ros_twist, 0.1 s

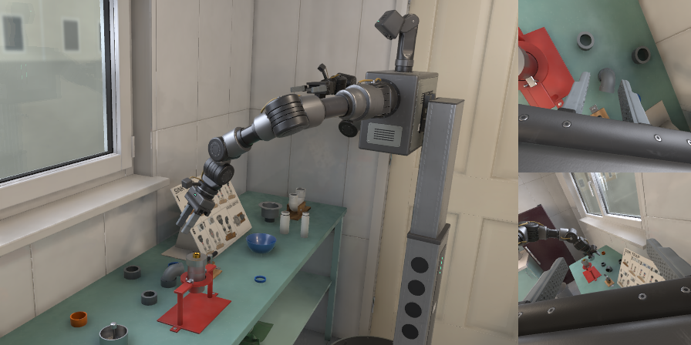R 446 -17 610, 34 94 -7, 93 -35 -9, 110. L 503 682 219, 37 36 -86, 83 -54 13, 41. Camera -394 1822 779, 47 -84 -25, -87 -50 5

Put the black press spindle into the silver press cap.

right_twist: {linear: {x: 0.000, y: 0.000, z: 0.000}, angular: {x: 0.00, y: 0.00, z: 0.00}}
right_gripper: {position: 0.110}
left_twist: {linear: {x: 0.006, y: -0.136, z: -0.090}, angular: {x: -0.45, y: -0.01, z: 0.51}}
left_gripper: {position: 0.041}
